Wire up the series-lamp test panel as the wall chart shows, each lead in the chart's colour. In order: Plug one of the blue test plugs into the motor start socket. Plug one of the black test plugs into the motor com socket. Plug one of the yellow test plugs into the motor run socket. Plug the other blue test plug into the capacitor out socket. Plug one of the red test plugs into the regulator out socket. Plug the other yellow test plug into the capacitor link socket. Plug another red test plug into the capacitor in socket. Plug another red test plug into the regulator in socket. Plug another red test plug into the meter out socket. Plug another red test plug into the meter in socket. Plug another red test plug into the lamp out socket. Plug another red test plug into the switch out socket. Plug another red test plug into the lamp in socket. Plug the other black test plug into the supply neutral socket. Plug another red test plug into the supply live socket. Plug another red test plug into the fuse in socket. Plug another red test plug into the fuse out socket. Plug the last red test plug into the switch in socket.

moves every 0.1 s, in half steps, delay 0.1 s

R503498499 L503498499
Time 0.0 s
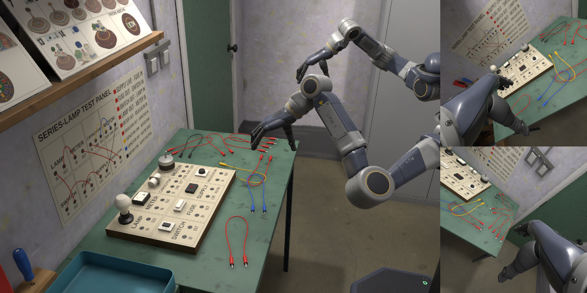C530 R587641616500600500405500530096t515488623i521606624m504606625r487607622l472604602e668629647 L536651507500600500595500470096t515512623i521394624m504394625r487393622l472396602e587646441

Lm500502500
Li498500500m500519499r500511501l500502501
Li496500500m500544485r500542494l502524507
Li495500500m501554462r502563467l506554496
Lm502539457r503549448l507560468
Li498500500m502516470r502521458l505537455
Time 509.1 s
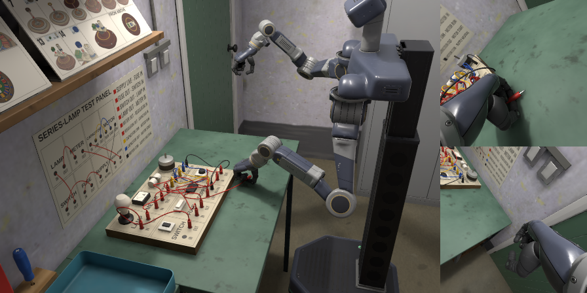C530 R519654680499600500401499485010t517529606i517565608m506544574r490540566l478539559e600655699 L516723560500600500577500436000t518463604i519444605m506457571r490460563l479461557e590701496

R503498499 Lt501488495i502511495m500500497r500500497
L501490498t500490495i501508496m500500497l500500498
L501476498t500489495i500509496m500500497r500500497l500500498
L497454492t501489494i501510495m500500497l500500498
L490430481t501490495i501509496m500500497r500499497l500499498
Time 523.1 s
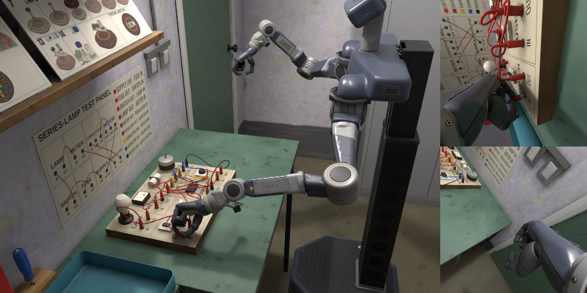C530 R519654680499600500401499485010t517529606i517565608m506544574r490540566l478539559e600655699 L458706471448563442575501433000t516463606i519443608m506455563r490457556l478458551e577658463

L516502513510500491500t503491495i501511494
L516504513511500489500
L513504511t503491495
Li502511494
hold
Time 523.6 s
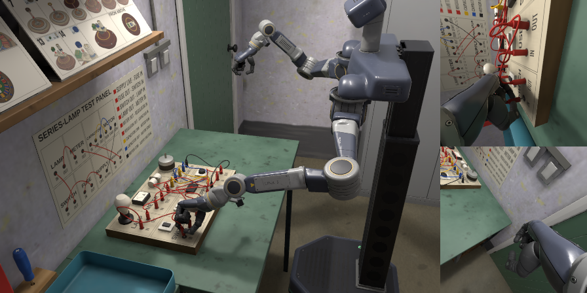C530 R519654680499600500401499485010t517529606i517565608m506544574r490540566l478539559e600655699 L461707473452569446575500433000t516464606i518443609m506455563r490457556l478458551e577653462

Li502510494
Lt503489494i503512492r500500501
L506508502t504483490i504518488m500501501
L508514501t504479487i504521484
L509518499
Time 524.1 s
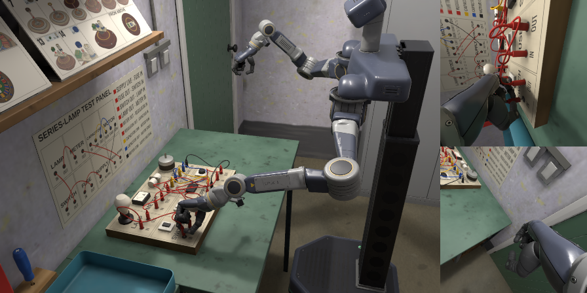C530 R519654680499600500401499485010t517529606i517565608m506544574r490540566l478539559e600655699 L461708474452569446574500433000t515463606i519442609m506456564r490457556l478458551e577654462

L507516498i504522484m500499499r500500499
L508518497
L508522497501498496500
L506522496
L504524495501500496500
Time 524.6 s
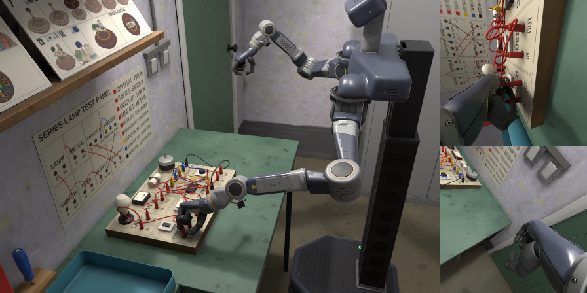C530 R520654680499600500401499485010t517529606i517565608m506544574r490540566l478539559e600655699 L461709474452569447575501434000t514463606i518442610m506455563r490457556l478458551e577655463

L504524495
L503522497501500496500
L503520497
L503522497500500496500
hold
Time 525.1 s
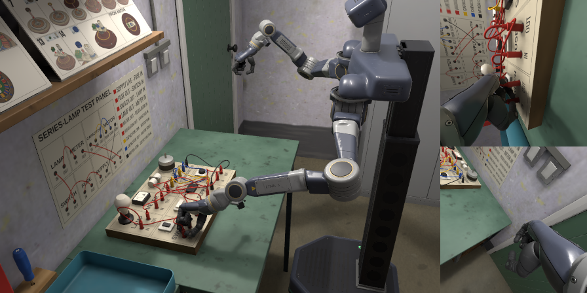C530 R520654680499600500401499485010t517529606i517565608m506544574r490540566l478539559e600655699 L461710474452570448574501433000t514463605i518442610m506455563r490457556l478458551e577655463

hold
L503512497i505522484
L503502499498500499500t505486492i503516488m500501503r500501502l500501501
L503500499t504498500i501504495m500502507r500502507l500501503
Lt503506502i499494498m500500508r500502506l501503506
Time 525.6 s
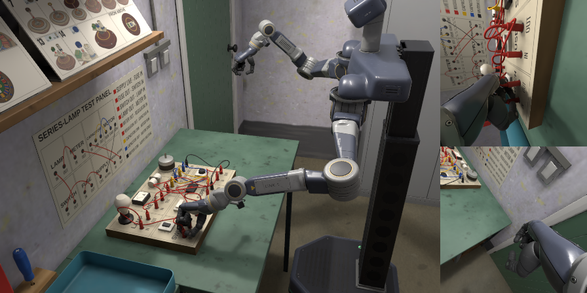C530 R519654680500600500401500485010t517529606i517565608m506544574r490540566l478539559e600655699 L461710474452570447574501433000t515463606i519442609m506456566r490459558l478459552e577655462

Lt503508502i499493498m500501508l501502507
L504496501t502509502i499492500m500500505r500500503
L507482503t500503499i499495500r500500504
L512466507r499500505
L518450524500500500500r499500505
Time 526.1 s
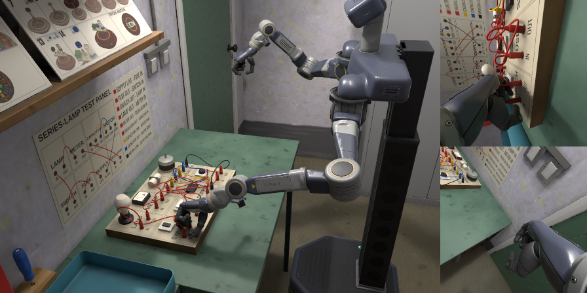C530 R519654680499600500401499485010t517529606i517565608m506544574r490540566l478539559e600655699 L463707474452570447574500433011t518471607i517433607m506456574r490460566l479461559e579653462

L524442548503500497500i500501500r500500502
L528442582510500491500i500502500r500500499e491472496
L530448615517500485500i500502500e471474504
L530456632523500479500e456472508
L530464636529500475500e445474515
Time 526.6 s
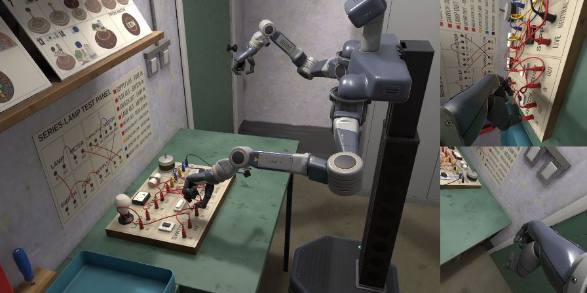C530 R519654680499600500401499485010t517529606i517565608m506544574r490540566l478539559e600655699 L470693499460581456574501433010t517471606i517435607m506456574r490460567l479461559e575647462

L527468624530500473500e441476520
L522468608527502474500e444482523
L519472600527502476500e447488525
L518474597528500477500e445492530
L519476595529500475500e450498530
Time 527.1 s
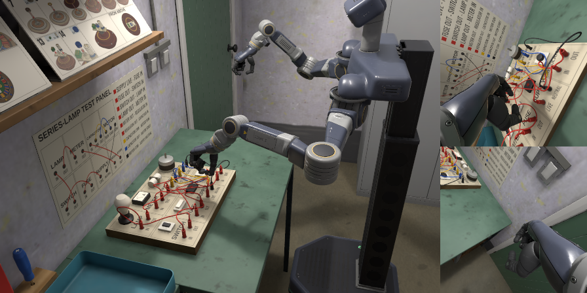C530 R519654680499600500401499485010t517529606i517565608m506544574r490540566l478539559e600655699 L477686530481596480574501433010t517471606i518435607m506456574r490460567l479461559e560642468

L518478591529500475500e450502534
L517482582524500477500e459500529
L517486571520500482500
L514488553513500490500
L509494532
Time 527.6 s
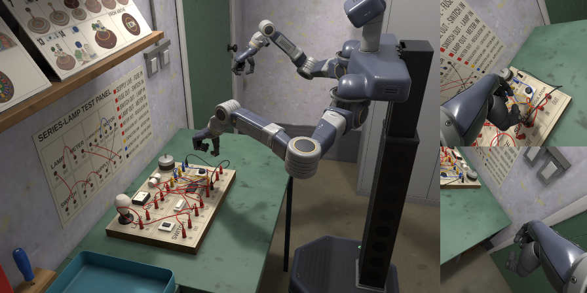C530 R519654680499600500401499485010t517529606i517565608m506544574r490540566l478539559e601655699 L482682552500600500574500433010t517471606i518435607m506456574r490460567l479461559e550643475

L505496515
L503498503
hold
hold
L526478489
L552458477
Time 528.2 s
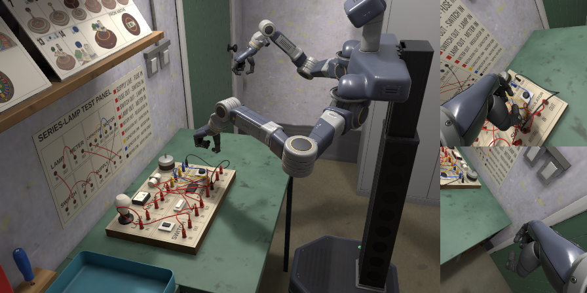C530 R519654680499600500401499485010t517529606i517565608m506544574r490540566l478539559e601655699 L483681554500600500574500433010t517471606i518435607m506456574r490460567l479461559e551642474

L562450473e541476467
L562450473e540476470
L560450474e538480474
L557452475501500498500e537480476
Re501500498 L557452475e540478479
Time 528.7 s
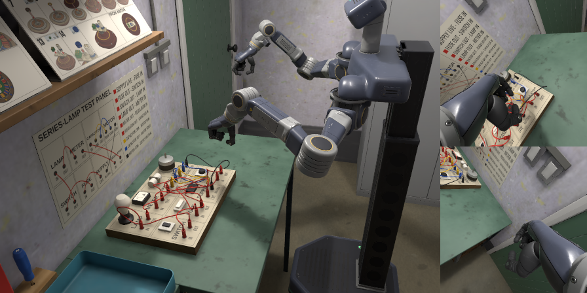C530 R520654680499600500401499485010t517529606i517565608m506544574r490540566l478539559e600654699 L498668547499600500574501433010t517471606i518435607m506456574r490460567l479461559e563636466

L554456476e537484482
L536472484e520488493
L513490494
L502498501
hold
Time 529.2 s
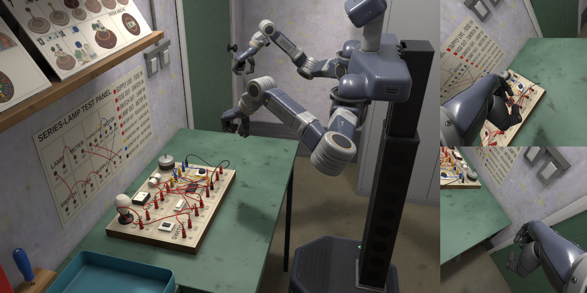C530 R520654680499600500401499485010t517529606i517565608m506544574r490540566l478539559e600655699 L507660542499600500574501433010t517471606i518435607m506456574r490460567l479461559e568634463

hold
hold
hold
L503498499
hold
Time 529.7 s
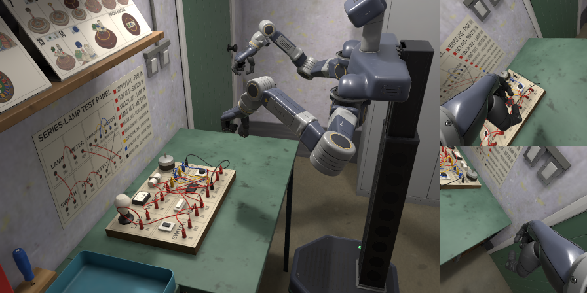C530 R519654680499600500401499485010t517529606i517565608m506544574r490540566l478539559e600655699 L507660543500600500574500433010t517471606i518435607m506456574r490460567l479461559e568634463

hold
hold
hold
hold
hold
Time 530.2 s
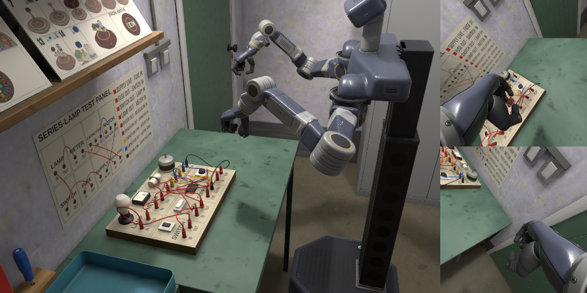C530 R519654680499600500401499485010t517529606i517565608m506544574r490540566l478539559e600655699 L507660543500600500574500433010t517471606i518435607m506456574r490460567l479461559e568634463

hold
hold
hold
hold
hold
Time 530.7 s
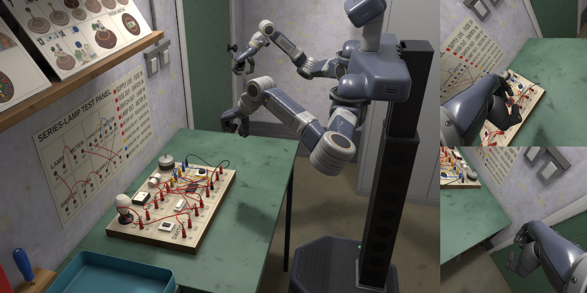C530 R519654680499600500401499485010t517529606i517565608m506544574r490540566l478539559e600655699 L507660542500600500574500433010t517471606i518435607m506456574r490460567l479461559e568634463

done
